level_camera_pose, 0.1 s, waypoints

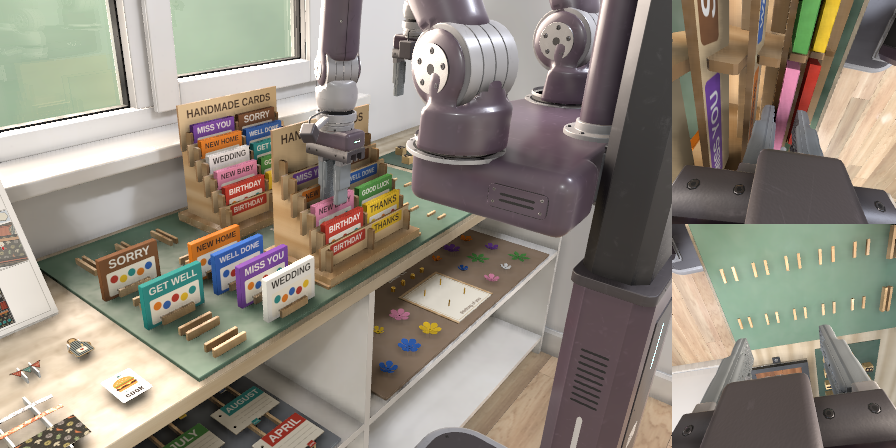R 176 268 1298, -1 100 0, -76 0 65, 70. L -1 386 973, -2 100 -3, 76 0 -65, 21. Base. Camera 1289, 0 42 91, 100 -1 0
R544567574499600500424500565070 L500596493498600497576500435021 B500500500

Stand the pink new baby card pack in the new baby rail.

R544567574500600500424499565070 L500596493498600497577500436020 B501499500
